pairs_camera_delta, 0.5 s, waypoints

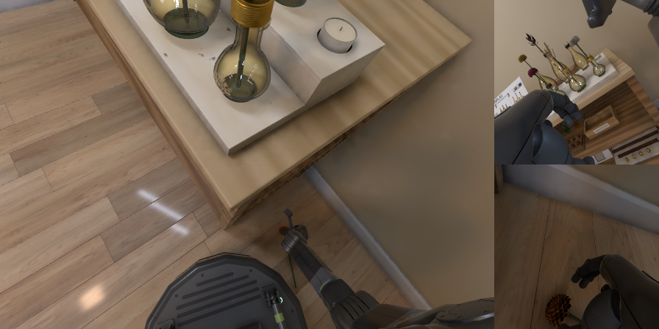R 192 302 931, -33 26 91, 93 -8 36, 60, tips 15 9 124, 24 84 125, 7 84 125, -10 40 66, -21 39 59. L -345 46 30, 18 7 98, -73 68 8, 53, tips 15 -13 124, 24 -81 125, 6 -81 125, -10 -41 66, -22 -39 59. Base. Head -17 41. Camera 1010, 14 -36 -92

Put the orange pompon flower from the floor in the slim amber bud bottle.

R: position x=-15 y=+13 z=+40 rotation rx=+0.0 ry=-0.1 rz=+0.0 thumb thumb_x=+0 thumb_y=+0 thumb_z=+0 index index_x=+0 index_y=+0 index_z=+0 middle middle_x=+0 middle_y=+0 middle_z=+0 little little_x=-1 little_y=+0 little_z=+0 | L: position x=+0 y=+0 z=+0 grip=-1 thumb thumb_x=+0 thumb_y=+0 thumb_z=+0 index index_x=+0 index_y=+1 index_z=+0 ring ring_x=+0 ring_y=+0 ring_z=+0 little little_x=+0 little_y=+0 little_z=+0
